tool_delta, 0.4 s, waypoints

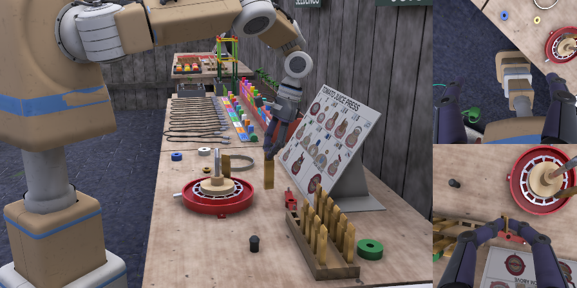R 130 360 1014, -30 95 -7, -24 -1 97, 0, tips 0 -7 145, 0 10 146. L -263 112 1336, 0 100 0, 76 0 -65, 126, tips 0 75 146, 0 -74 147. Base. Camera 533, -1 31 95, 100 2 0

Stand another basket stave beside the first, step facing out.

R513543503519500439499t500520489i500469481 L500500500500500500500 B500500500
